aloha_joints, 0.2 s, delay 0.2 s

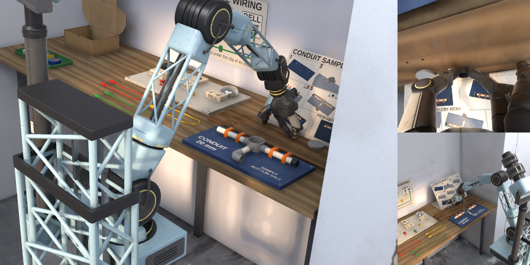R joints 4 24 11 102 -23 31 -53, 814 24 39, 42 -9 -90, 26 96 3, 20, tips 0 -23 176, 30 113 166, 0 20 178, -30 112 167. Torso joints 296. Base. Camera -760 -1022 896, 66 62 -43, 71 -71 5
[0.068, 0.421, 0.185, 1.783, -0.393, 0.548, -0.917, 0.13, 0.000, -0.023, 0.176, 0.030, 0.113, 0.166, 0.000, 0.020, 0.178, -0.030, 0.112, 0.167, 0.296, 0.000, 0.000, 0.000]

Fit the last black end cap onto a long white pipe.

[0.077, 0.379, 0.203, 1.761, -0.350, 0.611, -0.914, 0.03, 0.000, -0.019, 0.174, 0.030, 0.108, 0.170, 0.000, 0.014, 0.176, -0.030, 0.109, 0.169, 0.296, 0.000, 0.000, 0.000]
